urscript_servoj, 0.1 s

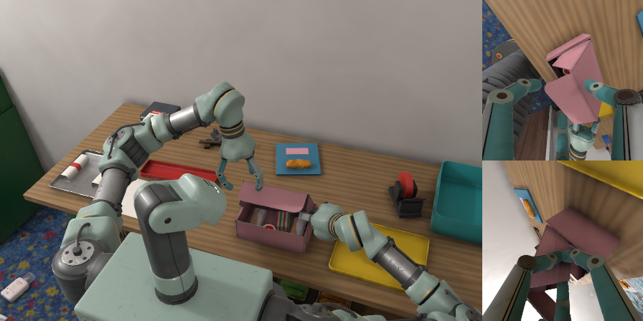R joints 48 49 -52 128 -149 67 65, 515 -109 107, 58 57 -58, -81 40 -42, 3, tips 0 -8 145, 7 2 144, -11 7 147. L joints 89 24 -66 95 -132 131 27, 496 64 211, -3 -19 -98, 100 4 -3, 75, tips 0 46 147, 40 -23 146, -39 -23 147. Torso joints 283. Base. Camera -327 -280 1017, 71 31 -64, 36 -93 -5
servoj([0.8324, 0.8573, -0.9092, 2.2354, -2.6087, 1.1779, 1.1420]) # right
rq_move(250) # right
set_thumb([0.000, -0.008, 0.145]) # right
set_index([0.007, 0.002, 0.144]) # right
set_middle([-0.011, 0.007, 0.147]) # right
servoj([1.5463, 0.4190, -1.1441, 1.6572, -2.2973, 2.2795, 0.4789]) # left
rq_move(120) # left
set_thumb([0.000, 0.046, 0.147]) # left
set_index([0.040, -0.023, 0.146]) # left
set_middle([-0.039, -0.023, 0.147]) # left
set_torso([0.283])
set_base([0.000, 0.000, 0.0000])

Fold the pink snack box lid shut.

servoj([0.8305, 0.8587, -0.9076, 2.2336, -2.6030, 1.1726, 1.1398]) # right
rq_move(255) # right
set_thumb([0.000, -0.001, 0.142]) # right
set_index([-0.001, -0.001, 0.140]) # right
set_middle([0.002, -0.001, 0.139]) # right
servoj([1.6684, 0.2055, -1.3178, 1.3425, -2.2420, 2.3704, 0.3223]) # left
rq_move(118) # left
set_middle([-0.040, -0.023, 0.147]) # left
set_base([0.000, 0.000, -0.0001])
